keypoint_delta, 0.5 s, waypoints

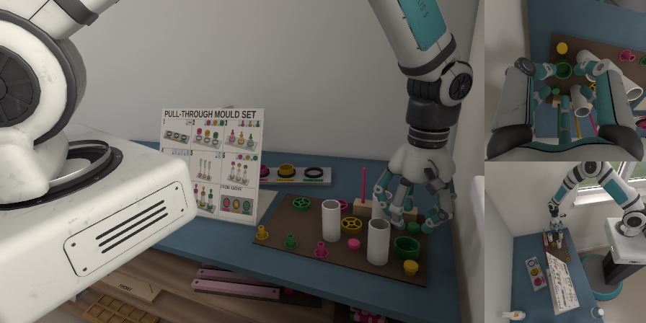R 275 387 492, -8 100 -1, -31 -2 95, 55, tips 0 -36 146, 34 -11 146, 21 29 146, -20 28 146, -33 -11 146. Base. Camera 495, -6 42 90, 99 13 0

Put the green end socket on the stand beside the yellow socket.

R494522508528499500508502502t500499501i501500501m501501501r499502501l498499501
